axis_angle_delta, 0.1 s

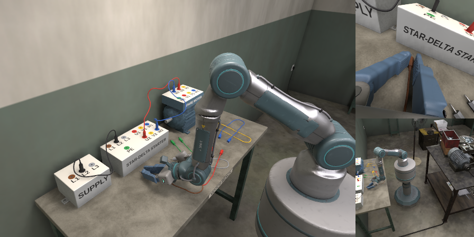R 485 425 20, 81 44 -40, 48 -87 1, 11. Base. Camera -196 765 731, 70 -50 -52, -56 -83 4

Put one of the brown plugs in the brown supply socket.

position: 0.0 -0.1 1.9; rotation: 0.56 -0.51 -0.65 0.8; gripper: 0.0
base: 0.0 0.0 0.0
